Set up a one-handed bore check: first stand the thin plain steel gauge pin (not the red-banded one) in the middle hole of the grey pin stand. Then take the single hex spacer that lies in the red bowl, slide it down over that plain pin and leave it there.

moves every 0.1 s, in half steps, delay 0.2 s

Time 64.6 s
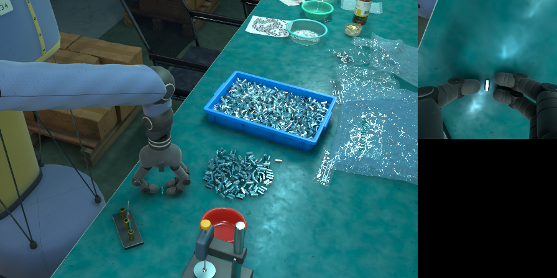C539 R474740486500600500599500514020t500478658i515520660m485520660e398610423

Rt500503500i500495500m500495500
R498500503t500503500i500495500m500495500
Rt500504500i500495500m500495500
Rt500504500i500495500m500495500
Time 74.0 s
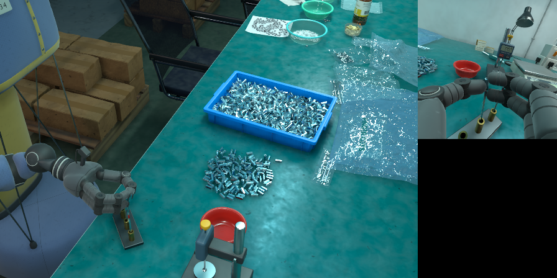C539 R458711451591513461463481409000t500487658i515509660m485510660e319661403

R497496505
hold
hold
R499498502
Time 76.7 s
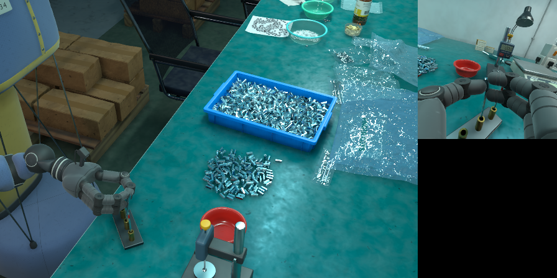C539 R457712451591513461463481409000t500487658i515509660m485509659e318662403

R499496504
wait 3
R498498503501500498500
R498500503502500497500
R498500503502500497500
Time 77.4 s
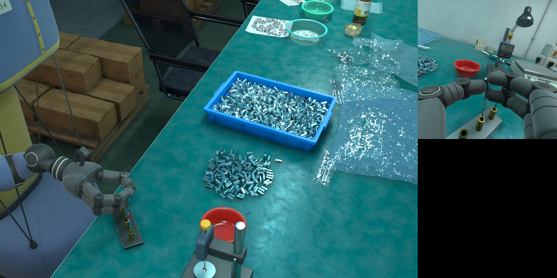C539 R457712451591513461463481409000t500487658i515509660m485509659e318662403

R498500503502500497500
R499500502503500495500
R499502502503500495500
R499502502502500497500
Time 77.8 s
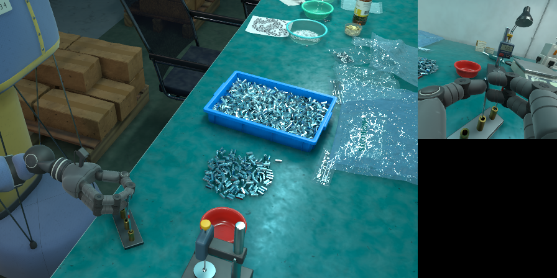C539 R457712451591512461463484409000t500487658i515509660m485509659e318662403

R496500502502500497500
hold
Re492504501
hold
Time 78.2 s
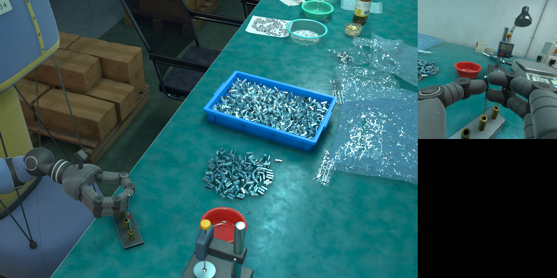C539 R457713451592510461463487408000t500487658i515509660m485509659e318663404

hold
hold
hold
hold
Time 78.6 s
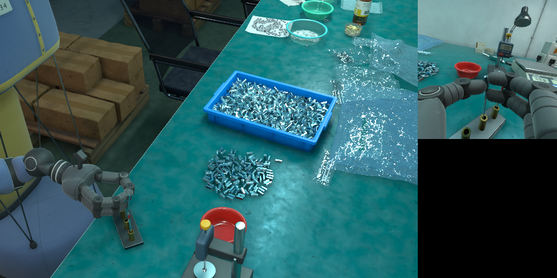C539 R456713451592510461462488408000t500487658i515509660m485509659e317664404

hold
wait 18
R499498502505500496500
R499498502510502490500e489510502
R499496502511502488500
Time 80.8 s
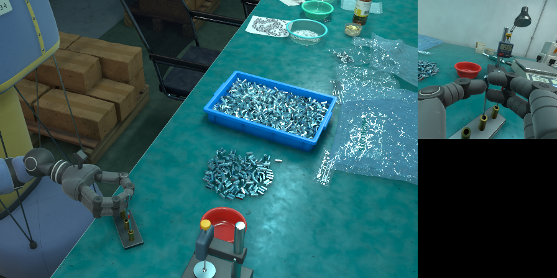C539 R456713451592510461462488408000t500487658i515509660m485509659e318664404

R498496503511500488500e484516506
R498498503509500491500
Re482512505
R499498502
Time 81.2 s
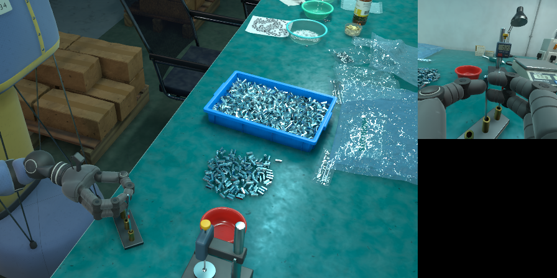C539 R456713451592506461461498408000t500487659i515509660m485509659e316667405

R498500503e485508504
R498500503
hold
hold
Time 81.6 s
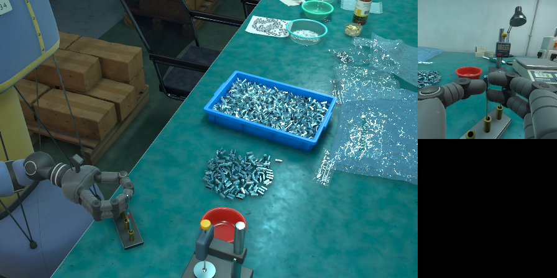C539 R456713451592506461461500408000t500487659i515509660m485509660e314670406

hold
R499500502498500499500t500501500i500500501
hold
R499502502496500499500
R498502503i500499499
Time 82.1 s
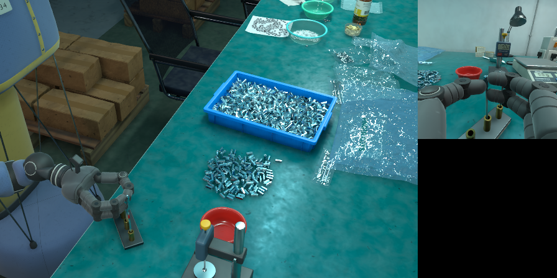C539 R456714451592505461461500408000t500487659i515509660m485509660e313670406

R496504502498500499500
R496506502
R497506500501500498500
R497506500m500500501e488508504
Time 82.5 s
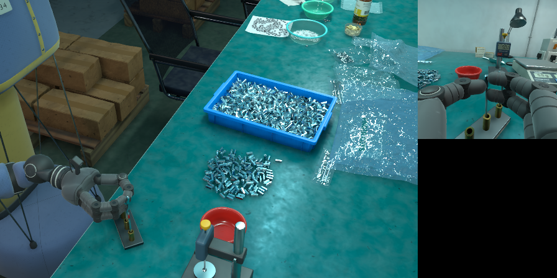C539 R456715451592504461461498408000t500487659i515510660m485509659e313671406

R496506502500500497500e484514506
R496506502501500496500e487512505
R498506503e492508504
R498508503501500498500m500500499
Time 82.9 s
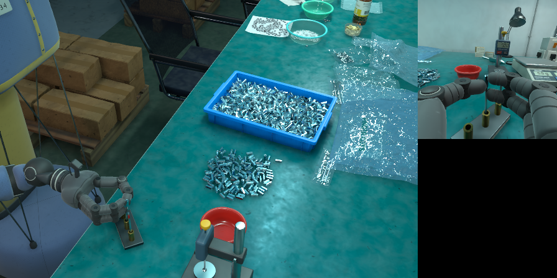C539 R455717450592503461461499408000t500487659i515510660m485509660e312673407

hold
hold
hold
R497500500501500498500
